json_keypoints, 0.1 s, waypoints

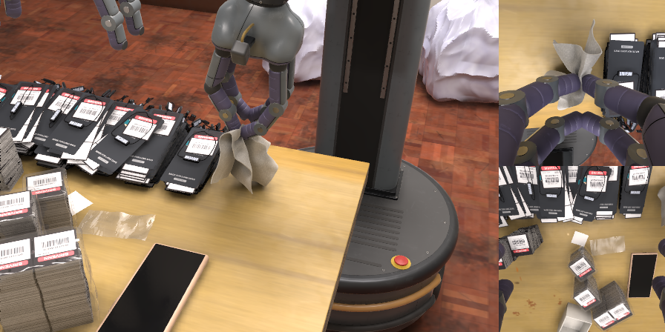R 694 -300 260, 0 0 -100, 0 100 0, 151, tips 22 -87 176, 22 87 176, -22 87 176, -22 -87 176. L 610 -90 113, 0 -14 -99, -1 -99 14, 0, tips 22 7 176, 22 -10 176, -22 -5 176, -22 7 175. Camera 1292 136 547, -77 -25 -58, -31 95 0
{"right": {"points": [693.6, -300.1, 380.5, 693.6, -385.7, 260.5, 693.6, -214.4, 260.5], "thumb": [22.1, -87.4, 176.0], "index": [22.1, 87.2, 176.1], "middle": [-22.1, 87.2, 176.1], "ring": [-22.1, -87.2, 176.1]}, "left": {"points": [610.7, -73.6, 231.7, 610.2, -100.1, 114.2, 610.4, -80.3, 111.5], "thumb": [21.6, 6.7, 176.1], "index": [22.1, -10.3, 176.0], "middle": [-22.1, -5.4, 175.5], "ring": [-22.1, 6.7, 175.4]}}

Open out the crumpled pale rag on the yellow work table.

{"right": {"points": [693.6, -300.1, 380.5, 693.5, -385.7, 260.5, 693.5, -214.4, 260.5]}, "left": {"points": [616.1, -82.0, 238.0, 618.2, -103.0, 119.4, 615.4, -82.3, 117.6], "thumb": [22.1, -26.1, 155.5], "index": [22.1, 35.3, 144.6], "middle": [-22.1, 37.9, 144.0], "ring": [-22.1, -36.9, 143.9]}}
